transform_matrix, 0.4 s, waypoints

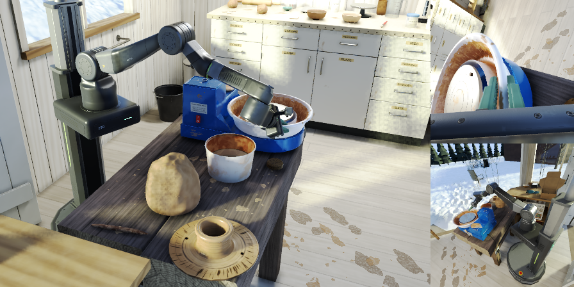R 767 346 121, -2 84 -54, 63 -41 -66, 14. Base. Camera 1582 -834 801, -62 63 -47, 70 71 1
matrix: 0.774 0.633 -0.021 0.767 0.356 -0.406 0.842 0.346 0.524 -0.659 -0.540 0.121; gripper: 0.014
base: 0.000 0.000 0.000

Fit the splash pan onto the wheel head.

matrix: 0.780 0.625 -0.027 0.767 0.349 -0.400 0.848 0.346 0.519 -0.671 -0.530 0.122; gripper: 0.038
